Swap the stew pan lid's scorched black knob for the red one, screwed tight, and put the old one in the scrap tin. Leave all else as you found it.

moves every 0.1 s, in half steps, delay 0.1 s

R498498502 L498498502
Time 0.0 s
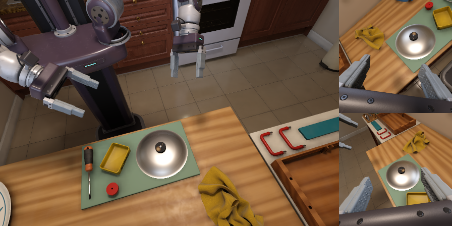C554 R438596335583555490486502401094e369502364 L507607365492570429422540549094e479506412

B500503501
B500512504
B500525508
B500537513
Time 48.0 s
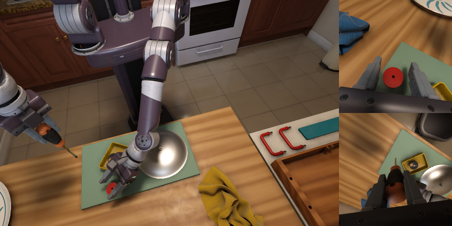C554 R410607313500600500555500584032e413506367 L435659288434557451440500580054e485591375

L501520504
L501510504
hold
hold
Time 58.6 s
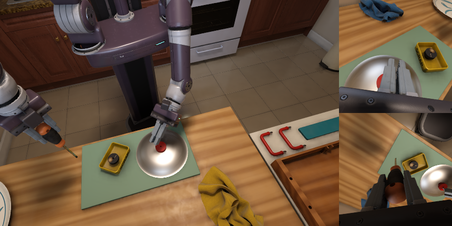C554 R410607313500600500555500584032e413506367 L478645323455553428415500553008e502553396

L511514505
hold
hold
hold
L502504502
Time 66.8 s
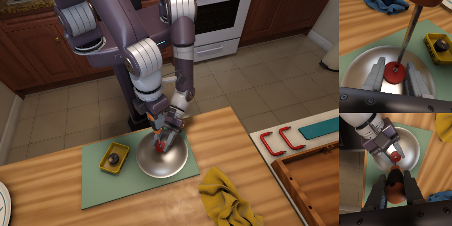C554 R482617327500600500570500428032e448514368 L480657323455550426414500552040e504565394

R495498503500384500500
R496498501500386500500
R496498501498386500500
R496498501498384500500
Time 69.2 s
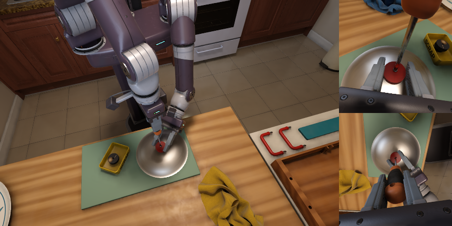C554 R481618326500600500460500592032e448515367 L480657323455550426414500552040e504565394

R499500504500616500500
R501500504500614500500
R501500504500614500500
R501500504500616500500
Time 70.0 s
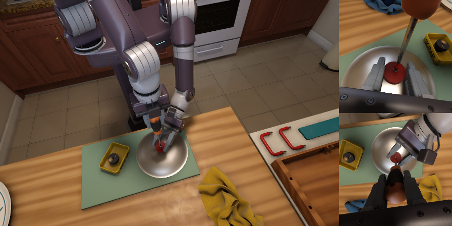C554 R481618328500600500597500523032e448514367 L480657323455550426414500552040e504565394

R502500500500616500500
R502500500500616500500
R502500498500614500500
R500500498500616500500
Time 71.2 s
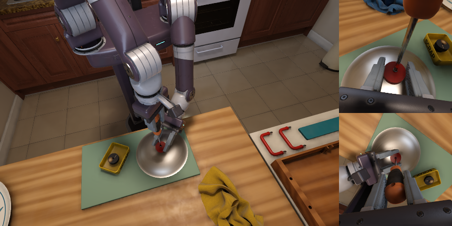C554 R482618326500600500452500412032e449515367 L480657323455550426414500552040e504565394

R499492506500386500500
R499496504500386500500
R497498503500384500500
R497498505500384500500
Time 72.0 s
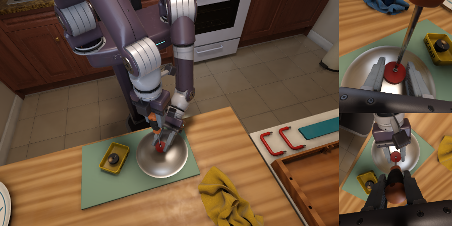C554 R482616328500600500593500464032e448514368 L480657323455550426414500552040e504565394

R496498501500384502500
R496498501498384502500
R496498499498384500500
R497498497500386500500
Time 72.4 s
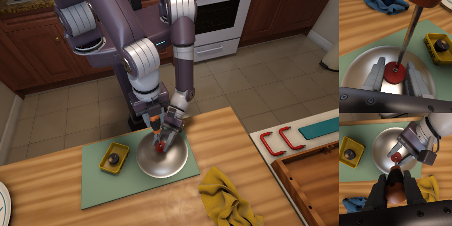C554 R481617328500600500587500549032e448513368 L480657323455550426414500552040e504565394

R498498498500384500500
R498498498498384500500
R498498498498384500500
R500498500498384502500
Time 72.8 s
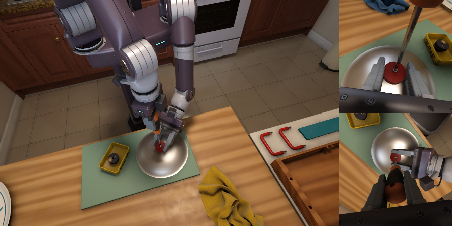C554 R481617327501600500519500598032e447514368 L480657323455550426414500552040e504565394

R502498498498384502500
R502498498500384500500
R502498498500392500500
R500498500498434500500
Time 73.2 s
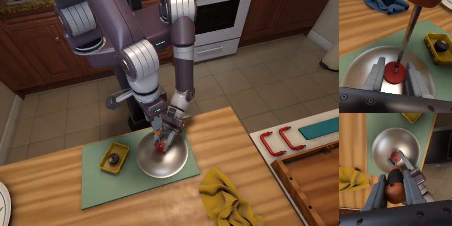C554 R481617326500600500437500577032e448514367 L480657323455550426414500552040e504565394

R500498502498476500500
hold
hold
R500508502
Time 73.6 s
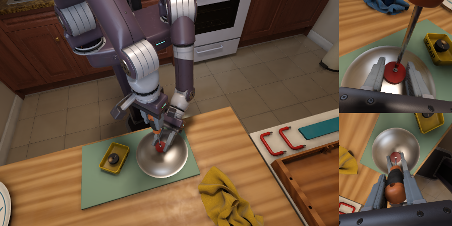C554 R481617326500600500417500555032e448514367 L480657323455550426414500552040e504565394

R500514502500508500500
R499510504500548500500
R497502503500592500500
R497502505500612500500
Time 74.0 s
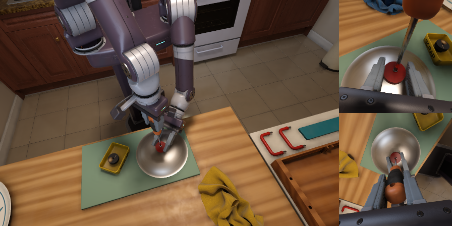C554 R481618326500600500426500567032e448515367 L480657323455550426414500552040e504565394

R497502505502616498500
R499502506502616498500
R501502506502616500500
R501502506500616500500
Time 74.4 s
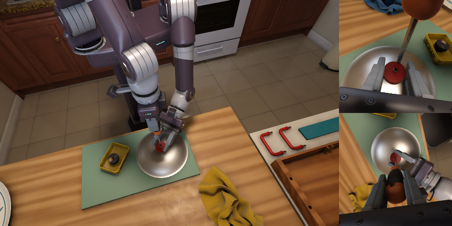C554 R480619327500600500502500600032e448515367 L480657323455550426414500552040e504565394

R501502504500616500500
R501502504502616498500
R502502502500616498500
R502502502500616500500
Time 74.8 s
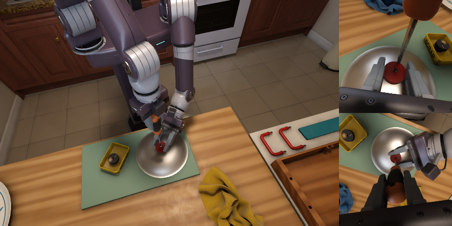C554 R481619328500600500578500563032e448515367 L480657323455550426414500552040e504565394

R503502503500618500500
R502502500500618500500
R502502500500618500500
R502502500500616500500
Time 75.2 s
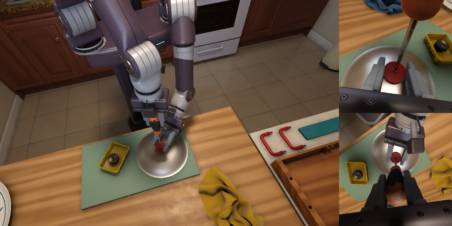C554 R482619328500600500598500481032e449515368 L480657323455550426414500552040e504565394

R500502500500616500500
R500502498500616500500
R500502498502616500500
R498502498502616500500
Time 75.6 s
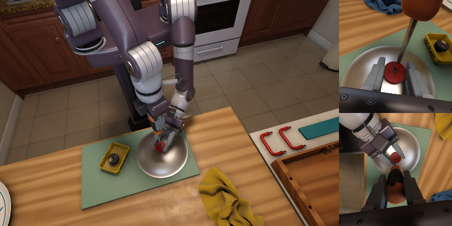C554 R483619327500600500548500412032e449515367 L480657323455550426414500552040e504565394

R498502500500616500500
R498502500500616500500
R496500499502602500500
R498492502502520500500
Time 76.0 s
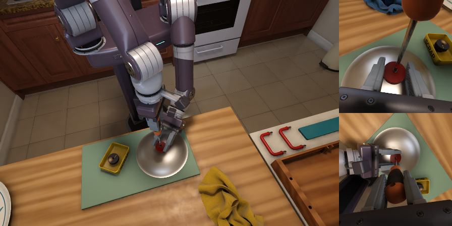C554 R483619327500600499464499407032e449515367 L480657323455550426414500552040e504565394

R499486504500432500500
R501486506500392502500
R499492506500386500500
R499498506500386500500
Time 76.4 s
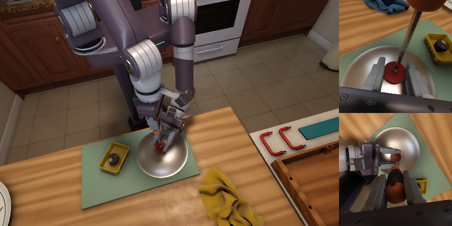C554 R483617327500600500491500400032e448514368 L480657323455550426414500552040e504565394

R497498505500386500500
R497498505500386500500
R497498503500384500500
R495498503500384500500
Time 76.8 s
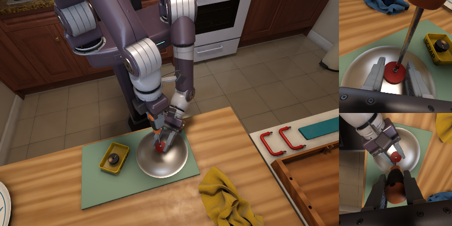C554 R482617328501600500570500428032e448514368 L480657323455550426414500552040e504565394

R495498503498386500500
R496498501498384502500
R496498501498384502500
R496498499500384500500
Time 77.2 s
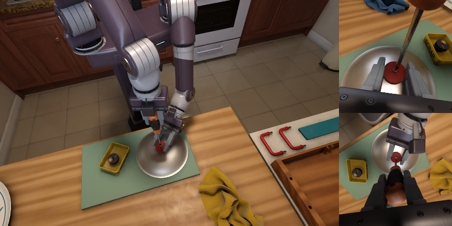C554 R481617328500600500600500507032e448514368 L480657323455550426414500552040e504565394

R496498499500384500500
R497498497500386500500
R498498498498386500500
R498498498498384500500
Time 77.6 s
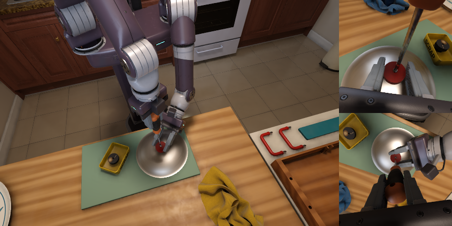C554 R481617327500600501559499581032e447514368 L480657323455550426414500552040e504565394

R498498500498384502500
R500498498498386502500
R502498498500386500500
R502498498500384500500
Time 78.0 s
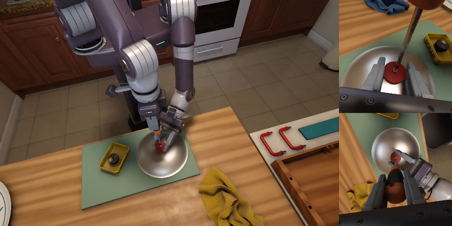C554 R481617326500600500476500597032e447514368 L480657323455550426414500552040e504565394

R502498498498392500500
R502498500498432500500
hold
hold
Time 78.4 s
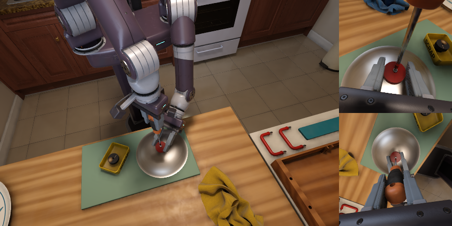C554 R481617326500600500418500557032e448514367 L480657323455550426414500552040e504565394

R500498502500500500500
hold
R500500502
R498506502
R498512502500508500500
R498510502500548500500
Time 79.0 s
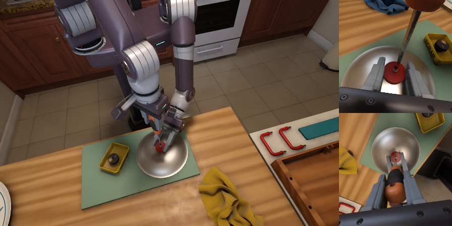C554 R481618326500600500417500555032e448515367 L480657323455550426414500552040e504565394

R497504503500592500500
R497500505500612500500
R497500505502614500500
R499500504502614500500
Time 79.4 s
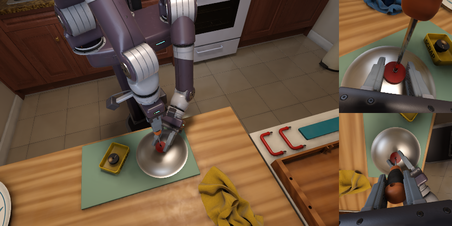C554 R481619326500600500460500592032e448515367 L480657323455550426414500552040e504565394

R499500506500616500500
R499500506500616500500
R501500504500616500500
R501500504502616500500
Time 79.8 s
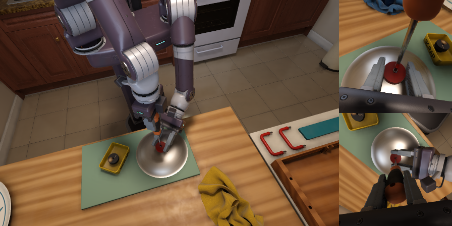C554 R481619327501600500544500590032e448515367 L480657323455550426414500552040e504565394

R501500504500614500500
R501500504500614500500
R502500502500616500500
R502500500502616500500
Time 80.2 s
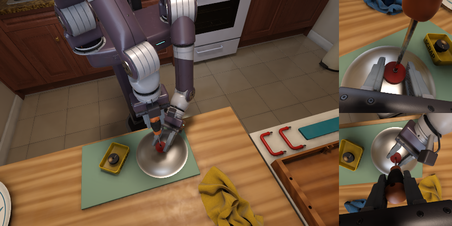C554 R481619328501600500597499524032e448515368 L480657323455550426414500552040e504565394

R502500500502614500500
R502500500500616500500
R502502500500616502500
R500500498502616500500
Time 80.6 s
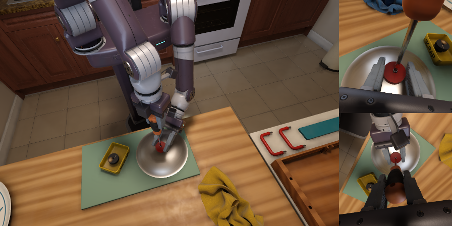C554 R482619328501600500581499441032e448515367 L480657323455550426414500552040e504565394

R500500498502614500500
R500500498502616500500
R498500500500616500500
R498500500500616500500
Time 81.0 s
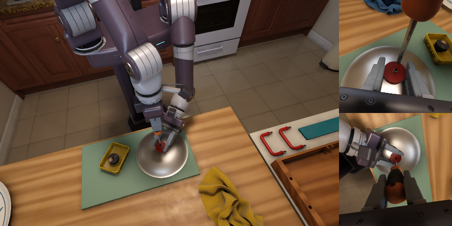C554 R483619327501600500507500400032e449515367 L480657323455550426414500552040e504565394

R498500498502598500500
R500492500502518502500
R499484504500432502500
R499486506500392500500
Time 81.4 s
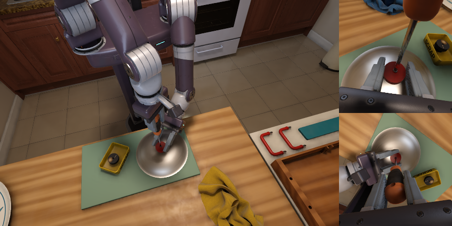C554 R482619326500600500452500412032e449515367 L480657323455550426414500552040e504565394

R501494506500386500500
R499498506500386500500
R499498506500386500500
R497498505500386500500
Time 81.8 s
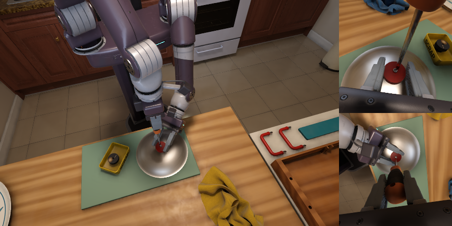C554 R482617327500600500534500406032e448514368 L480657323455550426414500552040e504565394

R497498503500386500500
R495498503500384500500
R495498503498384500500
R496498501498386500500
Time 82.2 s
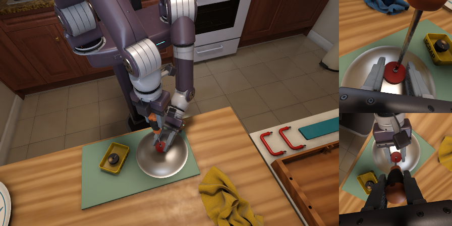C554 R482617328500600500594500465032e448514368 L480657323455550426414500552040e504565394

R496496501500386500500
R496498499500384502500
R496498499498384502500
R496498499498386500500
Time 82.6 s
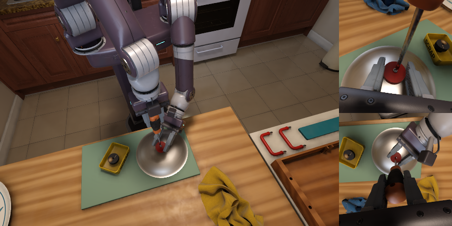C554 R481617328500600500587500549032e447514368 L480657323455550426414500552040e504565394

R497498497500386500500
R498498498500384500500
R500498498498384500500
R500498498498386502500
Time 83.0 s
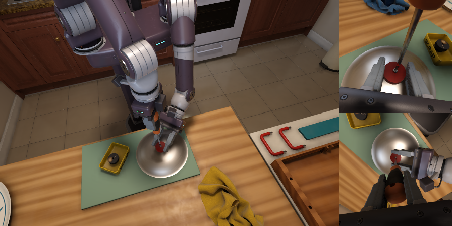C554 R480617327500600501518499598032e447514368 L480657323455550426414500552040e504565394

R500498498498386502500
R502498498500384500500
R502498498500392500500
R502498500498432500500
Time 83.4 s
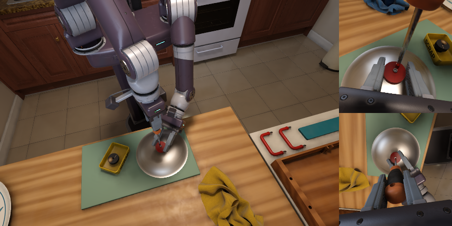C554 R481617326500600500437500578032e447514367 L480657323455550426414500552040e504565394

hold
R500498502500496500500
hold
hold
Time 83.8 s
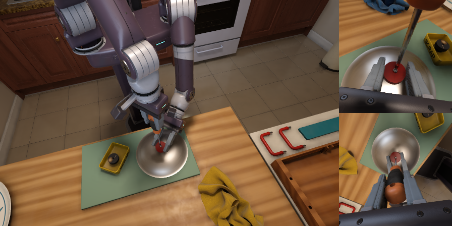C554 R481617326500600500417500555032e448514367 L480657323455550426414500552040e504565394

R500506502
R500514502500508500500
R500510502500548500500
R497502503500592500500
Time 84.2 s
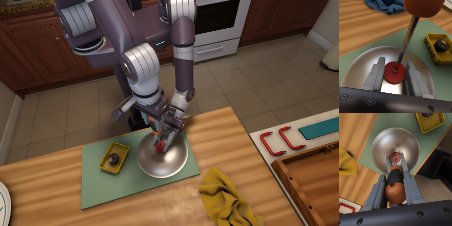C554 R481619326500600500418500557032e448515367 L480657323455550426414500552040e504565394

R497500505500612500500
R497500505500616500500
R499500506500614500500
R499500506500614500500
